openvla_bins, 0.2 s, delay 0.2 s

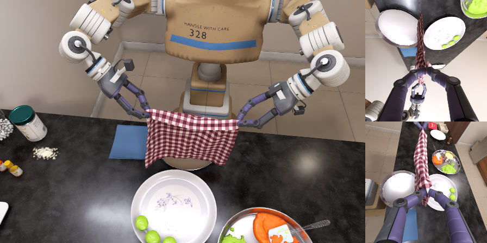R -101 -28 722, 66 63 41, -20 68 -71, 0, tips 0 -6 147, 0 9 149. L 160 -4 704, -70 48 52, 4 76 -64, 0, tips 0 8 148, 0 -8 148. Camera 867, 0 -59 -81

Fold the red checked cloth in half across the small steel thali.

129 124 151 139 120 129 1 128 128 128 128 128 128 129 123 152 132 137 122 0 128 125 126 128 132 124
